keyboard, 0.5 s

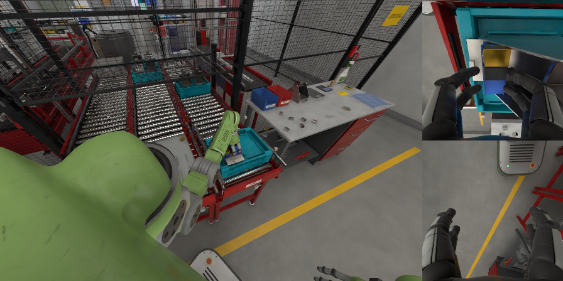R 433 681 -45, 0 100 0, -73 0 68, 126, tips 18 -74 147, 18 74 147, -18 74 147, -18 -74 147. L 140 680 587, 17 98 7, -36 0 93, 48, tips 18 33 147, 18 -31 147, -18 -29 146, -18 29 146. Base. Head 43 46. Camera 883, 0 72 70, 100 0 0

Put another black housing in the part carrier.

L> r28 s1 x1 thumb 0 -1 0 index 0 -1 0 ring 0 1 0
